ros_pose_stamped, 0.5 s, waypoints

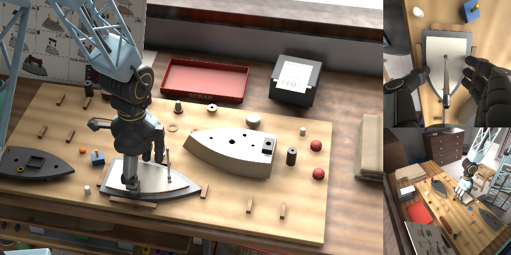R 504 -263 57, 1 -2 -100, 96 -29 2, 76, tips 0 -52 176, 30 48 178, 0 48 178, -30 48 178. Base. Camera -401 -324 1088, 71 -5 -71, -8 -100 -2
pose: {position: {x: 0.5040, y: -0.2628, z: 0.0568}, orientation: {x: 0.802, y: 0.598, z: -0.002, w: 0.012}}
gripper: {position: 0.0762}
thumb: {thumb_x: 0.0000, thumb_y: -0.0517, thumb_z: 0.1758}
index: {index_x: 0.0303, index_y: 0.0479, index_z: 0.1777}
middle: {middle_x: 0.0000, middle_y: 0.0479, middle_z: 0.1783}
ring: {ring_x: -0.0303, ring_y: 0.0483, ring_z: 0.1783}
base: {forward: 0.0000, left: 0.0000, turn_left: 0.000}

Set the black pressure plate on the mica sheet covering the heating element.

pose: {position: {x: 0.5240, y: -0.1838, z: 0.0924}, orientation: {x: 0.802, y: 0.597, z: -0.001, w: 0.013}}
gripper: {position: 0.0744}
thumb: {thumb_x: 0.0000, thumb_y: -0.0504, thumb_z: 0.1758}
index: {index_x: 0.0303, index_y: 0.0485, index_z: 0.1782}
middle: {middle_x: 0.0000, middle_y: 0.0479, middle_z: 0.1778}
ring: {ring_x: -0.0303, ring_y: 0.0483, ring_z: 0.1784}
base: {forward: 0.0001, left: 0.0000, turn_left: 0.000}
